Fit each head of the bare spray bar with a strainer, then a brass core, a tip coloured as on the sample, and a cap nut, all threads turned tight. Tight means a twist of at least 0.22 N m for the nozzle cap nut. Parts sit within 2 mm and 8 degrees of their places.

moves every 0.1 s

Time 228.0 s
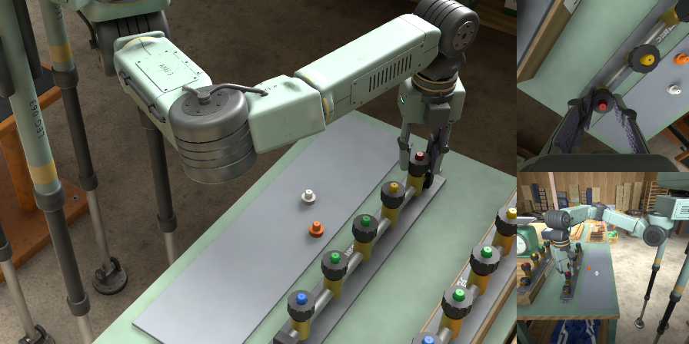C544 R563705475500600500400500502033e487651427

R501501500500553500500
R501501500500553500500
R501501500500553500500
R500501499500553500500
R500501499500553500500
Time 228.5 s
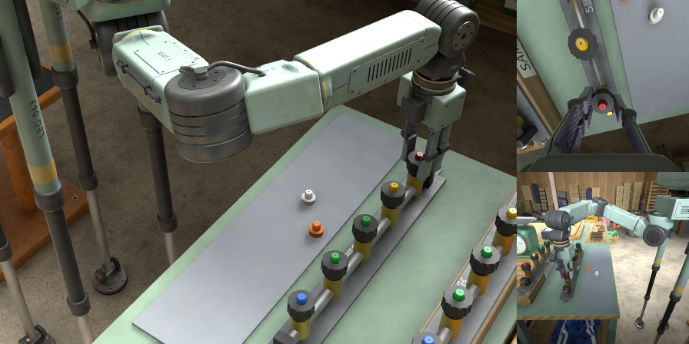C544 R564705475500600500447500585033e485644429

R500501499500554500500
R500501499500553500500e500498501
R500501499500553500500
R500501499500553500500e501501500
R500501499500554500500e501505498
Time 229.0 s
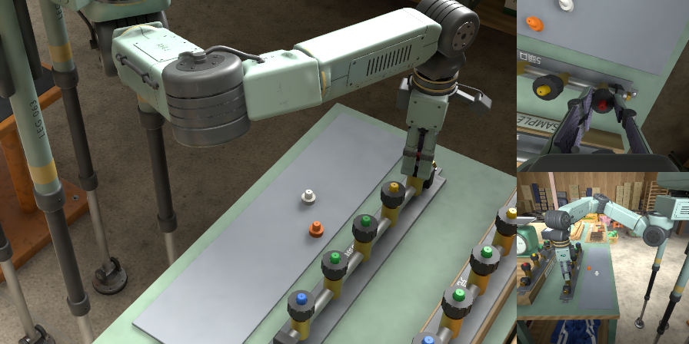C544 R564706475500600500544500590033e485641430

R500501499500553500500
R500501499500553500500e500504499
R500500500500553500500e501505499
R500500500500547500490
R500500500500539500500
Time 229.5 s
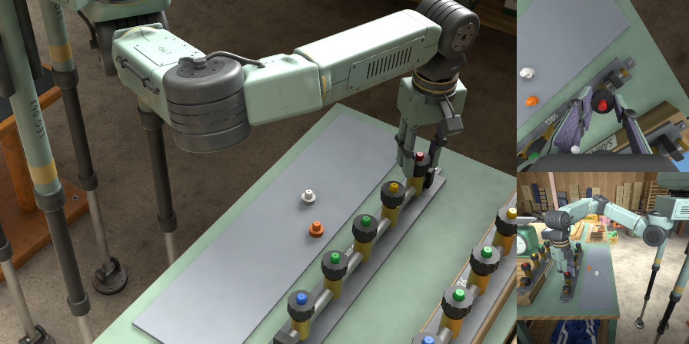C544 R564706474500600500599500515033e485641430

R500500500500526500500e500498501
R500500500500515500500
Re502505499
hold
R500500501500502500500
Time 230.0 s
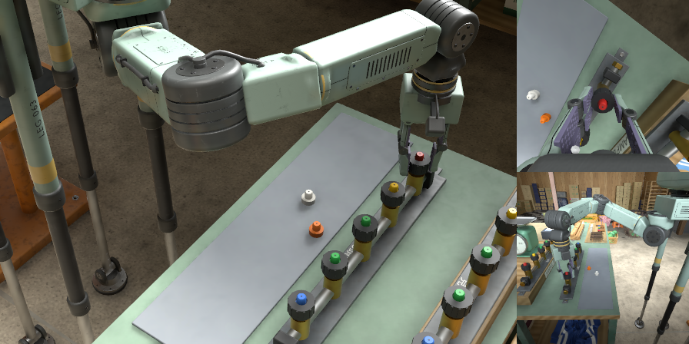C544 R564706474500600500600500491033e485642430

hold
R500500501501502500511
hold
hold
hold
